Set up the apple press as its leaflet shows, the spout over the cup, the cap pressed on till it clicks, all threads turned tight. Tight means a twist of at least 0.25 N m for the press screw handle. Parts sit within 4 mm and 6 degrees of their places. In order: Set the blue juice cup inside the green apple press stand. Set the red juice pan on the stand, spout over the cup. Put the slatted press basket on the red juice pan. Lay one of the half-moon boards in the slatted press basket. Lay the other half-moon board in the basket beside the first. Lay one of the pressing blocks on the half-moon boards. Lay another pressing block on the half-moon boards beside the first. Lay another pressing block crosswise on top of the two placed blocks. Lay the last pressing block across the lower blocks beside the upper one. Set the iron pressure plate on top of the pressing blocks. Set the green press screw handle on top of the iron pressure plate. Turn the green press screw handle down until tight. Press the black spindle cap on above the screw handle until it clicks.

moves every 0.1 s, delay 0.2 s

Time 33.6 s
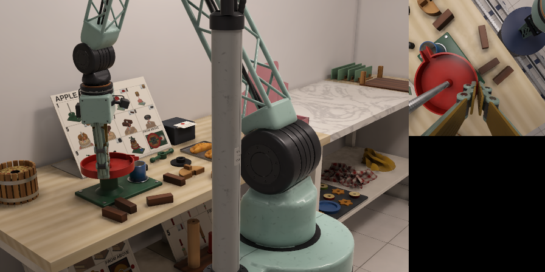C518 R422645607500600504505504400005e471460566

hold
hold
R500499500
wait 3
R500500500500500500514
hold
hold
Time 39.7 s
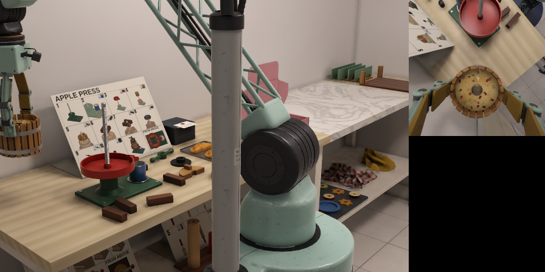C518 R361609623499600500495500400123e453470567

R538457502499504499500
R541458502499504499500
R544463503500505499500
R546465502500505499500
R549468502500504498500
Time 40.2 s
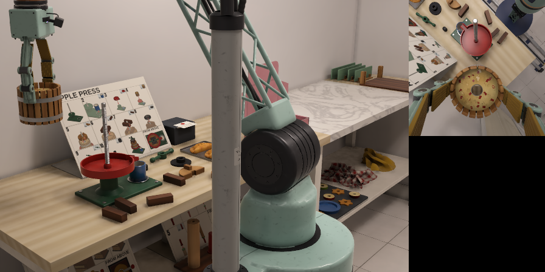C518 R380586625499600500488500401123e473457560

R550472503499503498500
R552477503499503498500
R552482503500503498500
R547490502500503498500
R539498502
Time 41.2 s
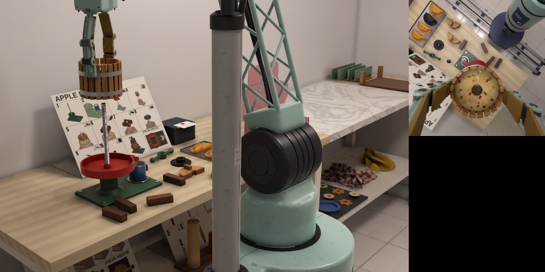C518 R421574627500600500478500402123e500446550

hold
R501499500
R501503500
R500508500
R500510500500500499500
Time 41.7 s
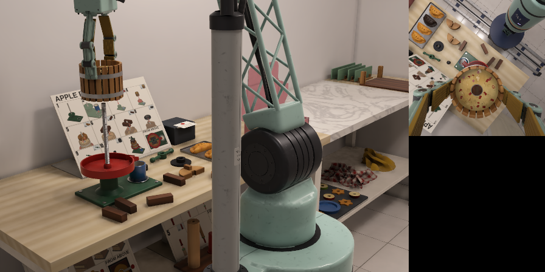C518 R421575627500600500478500402123e500446551

R500509500
R500509500
R500513499
R500523499
R500533500
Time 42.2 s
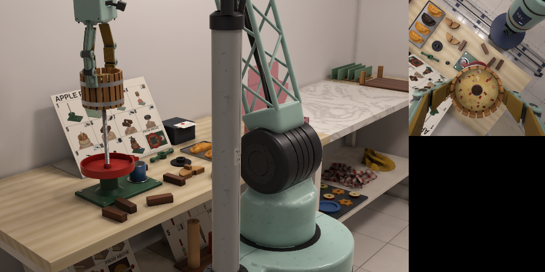C518 R421583627501600500478500402123e497447553

R500540501
R500543500
R500545499
R501544499
R501544500
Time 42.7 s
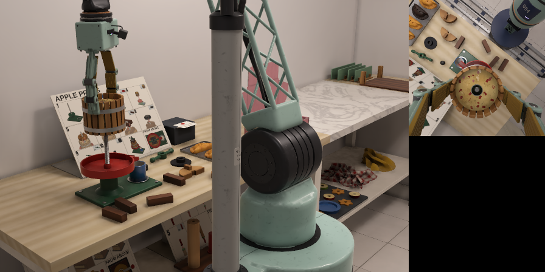C518 R421604627501600500478500402123e489451560

R500543500
R500537500
R501528499
R501518499
R500509500
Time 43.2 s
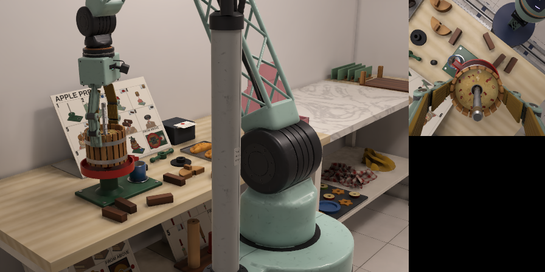C518 R421628627501600500478500402123e480458570

R500502500
hold
hold
R500500500500500500515
hold
hold
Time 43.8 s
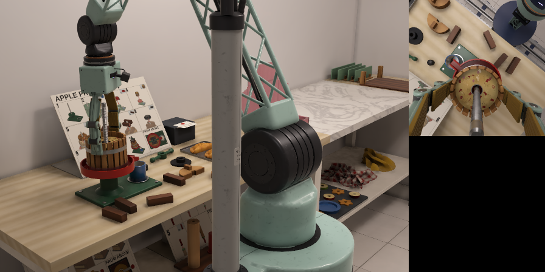C518 R421630627501600500478500402123e478459571

hold
hold
hold
R500496500
R500489500
R502479500
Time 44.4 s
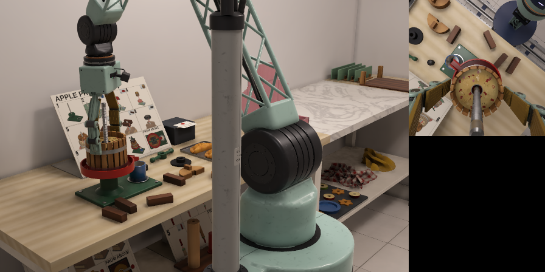C518 R421630627501600500478500402138e479459571

R504469501
R513467505
R526475511
R540488518499502500500
R551499522499504500500
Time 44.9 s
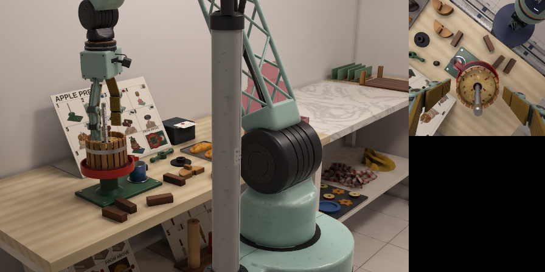C518 R427615629500600501478501402138e488453565

R557508524500506499460
R558515524500507498460
R557519524501507498460
R556522524501507498500
R555524524501507498460
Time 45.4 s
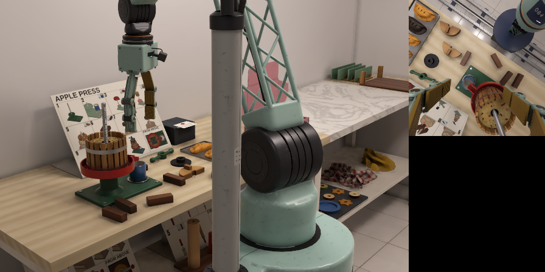C518 R453619640499600499469499405134e501452572

R555527523501507498460
R554529523502508498460
R553530522502508497460
R552533522501507497460
R550534521502506498460
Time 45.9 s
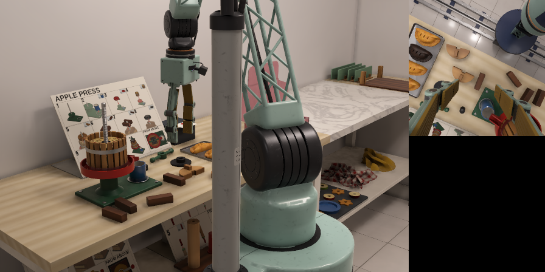C518 R482633653498600499457498410088e511457587

R545534518502505498471
R536531514502504497500
R524526510501503497500
R513519505
R506512502
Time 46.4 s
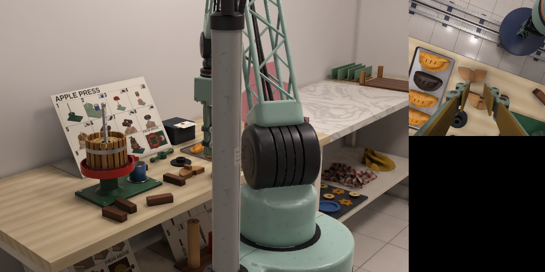C518 R505650663498600499448498415038e519465604

R501505501
hold
hold
hold
R500505500
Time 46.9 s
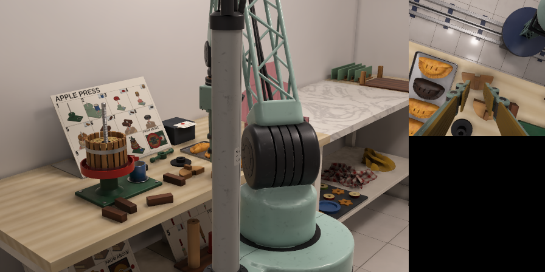C518 R507654664500600499448499415038e519467607

R500510500
R500515500
R500517500501500500500
R500515500
R500510500501500500462
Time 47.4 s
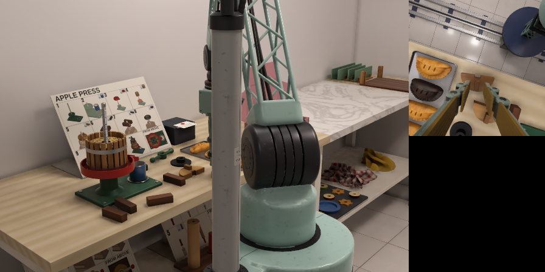C518 R507659664500600499448500415038e518470611

hold
hold
hold
hold
hold
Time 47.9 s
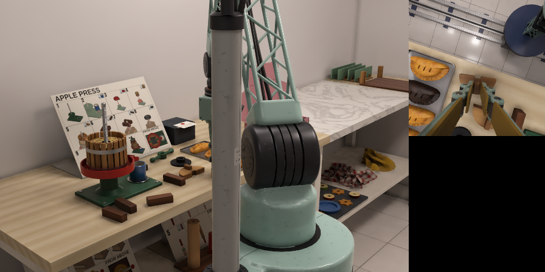C518 R507662664500600500448500415013e517472613

R500499500
R500493500
R499485500500499500500
R496474497499493500500
R492465495499486500500
R488462492500479500500
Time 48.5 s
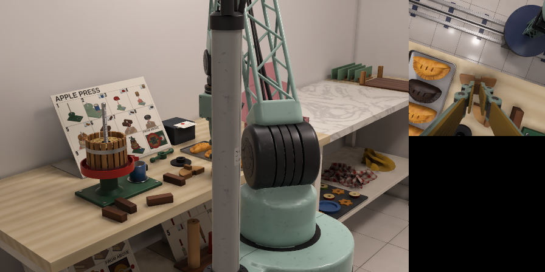C518 R507658663500600501449501414013e518468607

R484465491500474500500
R481470489499473500500
R480472488498473500500
R479476488498472500500
R479478488499472500500
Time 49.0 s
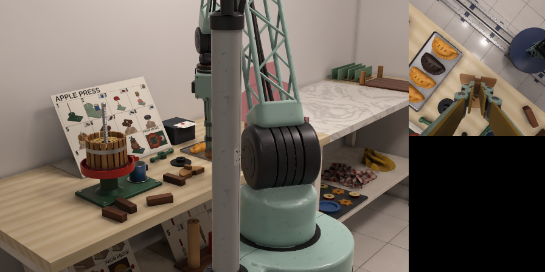C518 R498638658501600501495501400013e516457590

R478480487499473501500
R478481486499473501500
R478483486499473501500
R478484486499473501500
R478485487498473500500
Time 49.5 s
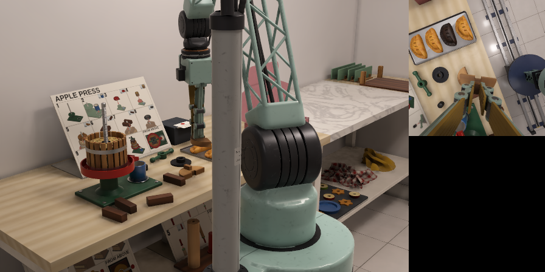C518 R488628652501600501542501409013e513452578

R477486487498473500500
R477487486499473501500
R477487486499473501500
R476488486499473501500
R475489487499473501500
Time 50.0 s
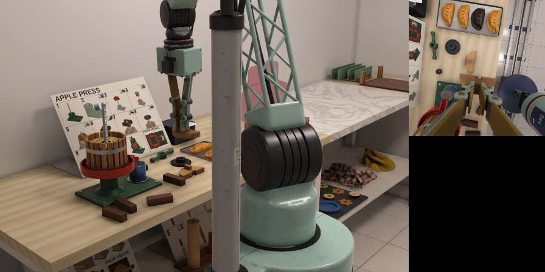C518 R475620644501600501581500442013e510449569

R476489486499472501500
R475490486499473501500
R474491486499473501500
R473491486499473501500
R473492485499473501500
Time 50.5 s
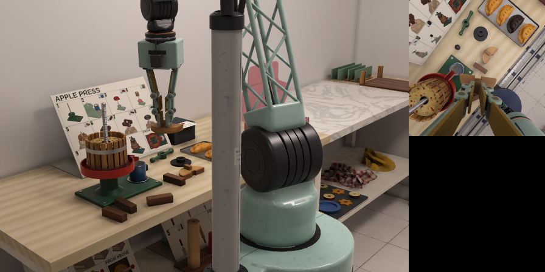C518 R462614636501600501599499490013e506447562

R472492484499473501500
R470493484499473501500
R469493484499473501500
R467495483498473501500
R466498483498474501500
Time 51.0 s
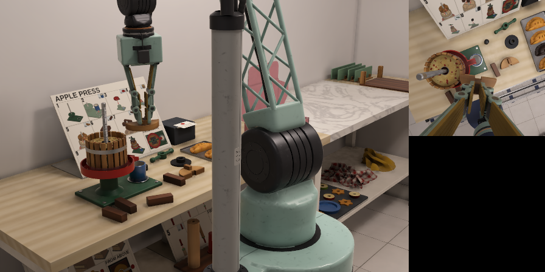C518 R447609628501600501591498541013e501447557

R467502486499478501500
R472504489499484502500
R480507495499492502500
R488508499
R495506501
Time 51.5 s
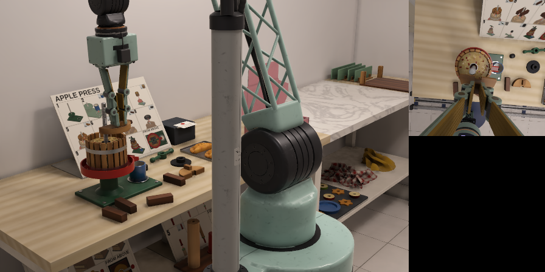C518 R430609620501600501568499573013e493449557

R499502500500500501500
hold
hold
R498502502
R496506504
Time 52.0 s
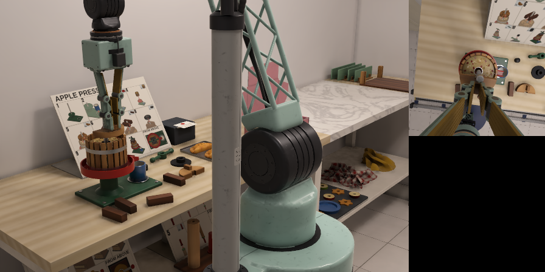C518 R428611620500600500568500574013e492450558

R496510504
R498512502
R500512500501500501500
R500510500
R500508500
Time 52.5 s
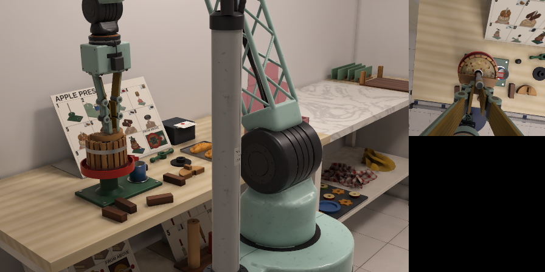C518 R427616622501600500568500574013e489452561

R500507500
hold
hold
R500500500
hold
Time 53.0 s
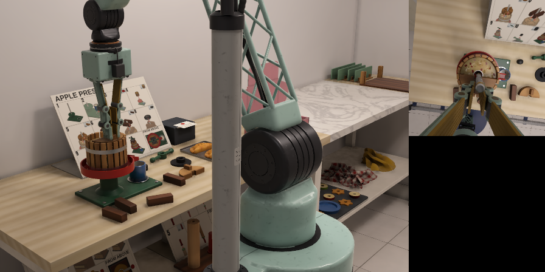C518 R427619622500600501568500574013e488452562

hold
hold
R500500500500500500515
hold
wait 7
R502495501
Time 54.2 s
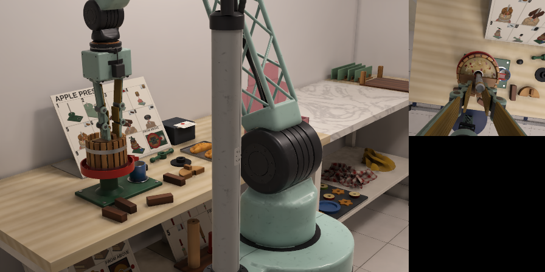C518 R427619622500600501568500574028e488452562

R505490504
R516486513
R528487523500500500510
R539493532
R544501537
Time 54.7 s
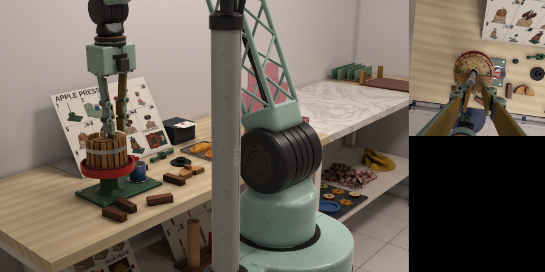C518 R434614627499600501567500574028e493450562

R547509540500500499500
R548514539
R546521538
R544525537
R542531535
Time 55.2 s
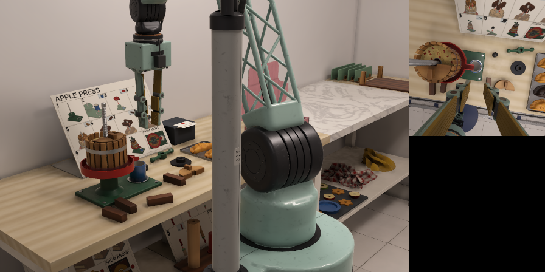C518 R458619647498600499567502574038e502453575

R540536533
R535542529
R529547524
R520546517
R512542510502500498500
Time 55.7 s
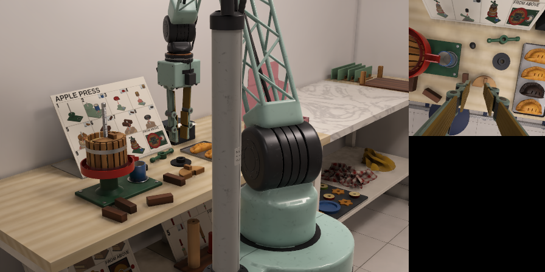C518 R478639664498600498567503574038e506463596

R506531504
R502520501
R501509499
R500503500
hold
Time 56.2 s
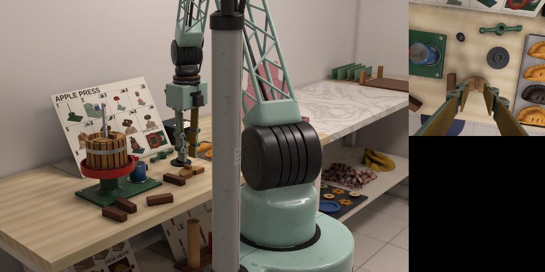C518 R481654667500600499568501574038e503470607

hold
R500505500
R500510500
R500515500
R500517500
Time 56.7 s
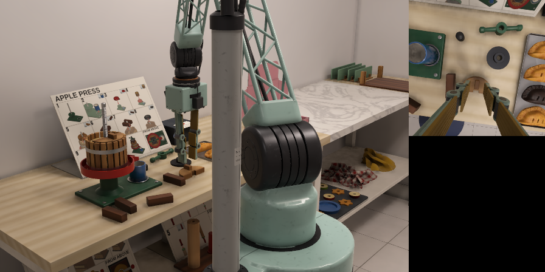C518 R481657667500600500567500574038e503471608

R500515500
R500510500500500500462
R500504500
hold
hold
